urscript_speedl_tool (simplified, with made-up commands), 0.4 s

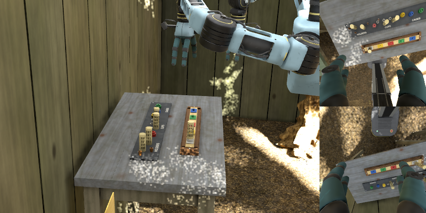R 321 434 1807, 0 100 0, -35 0 -94, 112, tips 19 -66 131, 19 66 131, -19 66 131, -19 -66 131. L 95 393 1570, 0 100 0, 35 0 94, 112, tips 19 66 131, 19 -66 131, -19 -66 131, -19 66 131. Base. Camera 734, 0 35 94, 100 -1 0

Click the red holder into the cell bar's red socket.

right: speedl(in_tool([-0.001, -0.002, 0.000, 0.00, 0.00, 0.00]), a=5)
right: rq_move(0)
right: set_thumb([0.000, 0.000, 0.000])
right: set_index([0.000, 0.000, 0.000])
right: set_middle([0.000, 0.000, 0.000])
right: set_ring([0.000, 0.000, 0.000])
left: speedl(in_tool([0.001, 0.002, 0.000, 0.00, 0.00, 0.00]), a=5)
left: rq_move(0)
left: set_thumb([0.000, 0.000, 0.000])
left: set_index([0.000, 0.000, 0.000])
left: set_middle([0.000, 0.000, 0.000])
left: set_ring([0.000, 0.000, 0.000])
set_base([0.211, -0.116, 0.069])
